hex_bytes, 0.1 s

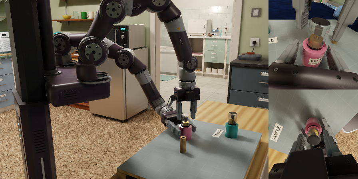R 209 390 1012, 0 100 0, -98 0 -19, 51. L 210 452 1009, 46 24 -86, -88 1 -47, 72. Base. Camera 1189, 0 26 97, 100 2 0

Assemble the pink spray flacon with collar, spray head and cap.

7FB8037D48008008007657FA8027D58008008003CF800800800
